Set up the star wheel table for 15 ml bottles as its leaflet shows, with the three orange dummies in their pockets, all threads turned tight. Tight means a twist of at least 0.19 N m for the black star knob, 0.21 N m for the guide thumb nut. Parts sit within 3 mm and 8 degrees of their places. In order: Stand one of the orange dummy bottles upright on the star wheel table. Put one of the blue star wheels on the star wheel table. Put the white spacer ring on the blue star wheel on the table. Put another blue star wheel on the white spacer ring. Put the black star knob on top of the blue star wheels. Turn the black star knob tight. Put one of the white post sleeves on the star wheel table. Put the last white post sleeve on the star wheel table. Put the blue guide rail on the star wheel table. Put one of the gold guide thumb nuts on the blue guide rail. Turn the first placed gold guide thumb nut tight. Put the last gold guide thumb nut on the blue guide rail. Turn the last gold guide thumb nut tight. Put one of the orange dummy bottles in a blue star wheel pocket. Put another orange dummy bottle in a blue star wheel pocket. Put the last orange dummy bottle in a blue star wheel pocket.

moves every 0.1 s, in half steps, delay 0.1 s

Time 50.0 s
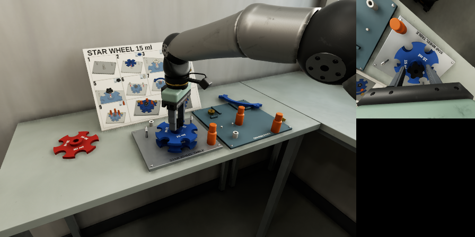C531 R497589389500600500469500405054e548513316

R502500499500386500500
R500498500500384500500
R501500502500384500500
R500500500500384500500
R500500500500384500500
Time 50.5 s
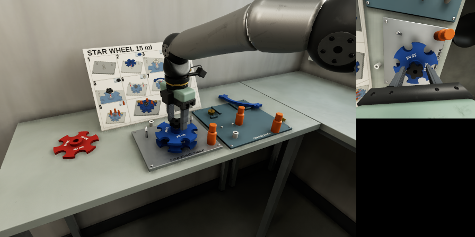C531 R497589389500600500570500428054e552510320

R500500500500386500500
R500500500500386500500
R500500500500384500500
R500500500500384500500
R498500501500384500500
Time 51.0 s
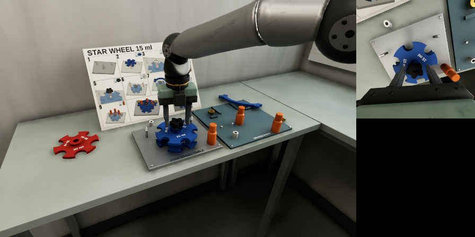C531 R497589389500600500596500530054e556508324

R499500503499384498500
R500500500499384498500
R500500500500386500500
R498500501500386500500
R498500501500384500500
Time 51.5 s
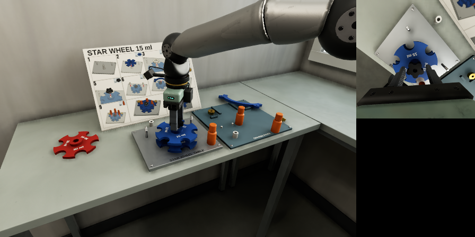C531 R497589389500600500517500598054e561508329

R498500501500384500500
R500500500500386500500
R499502498500384500500
R499502498500384500500
R500500500500386500500
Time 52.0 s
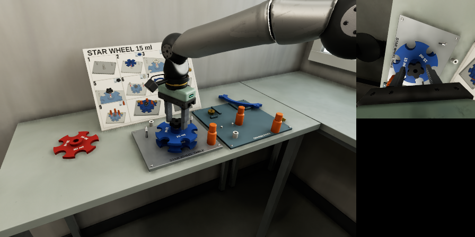C531 R496589389500600500420500560054e565509334

R499500498500384500500
R499498498500400500500
R499500498500426500500
R500500500500454500460
R500500500500482500460
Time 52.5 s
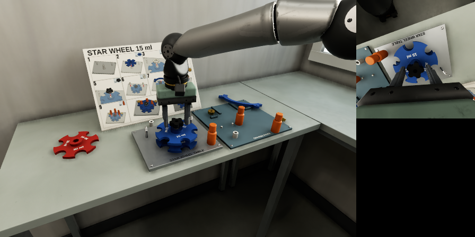C531 R496589389500600500403500476054e568511337

R500500500500496500460
R501500502500500500490
R501500502500512500490
R501500502500534500490
R501500502500562500500
